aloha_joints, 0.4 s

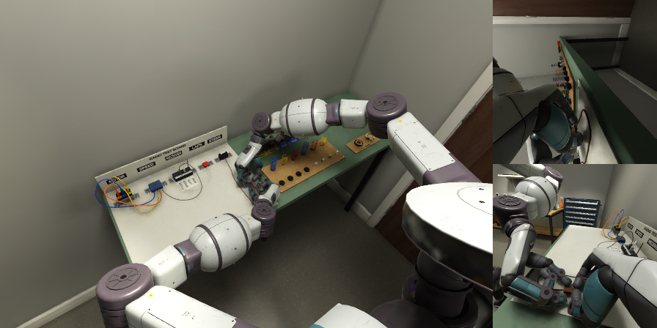R joints 112 31 -115 70 -33 64 118, 720 -83 841, -45 4 -89, 8 100 1, 0, tips 24 44 133, 28 67 135, 9 55 84. L joints 94 34 -104 115 -14 -46 22, 687 -85 842, 87 1 -49, -4 100 -6, 8, tips 22 -38 153, 23 -78 155, 9 -54 93. Torso joints 455. Base. Camera 178 356 1769, 52 -39 -76, -55 -83 5
[1.632, 0.597, -1.816, 2.014, -0.237, -0.796, 0.383, 0.07, 0.022, -0.038, 0.153, 0.023, -0.078, 0.155, 0.009, -0.054, 0.093, 1.963, 0.535, -2.011, 1.219, -0.568, 1.113, 2.065, 0.00, 0.024, 0.044, 0.133, 0.028, 0.067, 0.135, 0.009, 0.055, 0.084, 0.455, 0.000, 0.000, 0.000]

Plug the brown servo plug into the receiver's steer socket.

[1.633, 0.595, -1.814, 2.008, -0.235, -0.791, 0.382, 0.00, 0.022, -0.046, 0.153, 0.024, -0.072, 0.155, 0.009, -0.054, 0.093, 1.963, 0.535, -2.011, 1.219, -0.568, 1.113, 2.065, 0.00, 0.024, 0.045, 0.132, 0.027, 0.066, 0.134, 0.009, 0.055, 0.084, 0.455, 0.000, 0.000, 0.000]
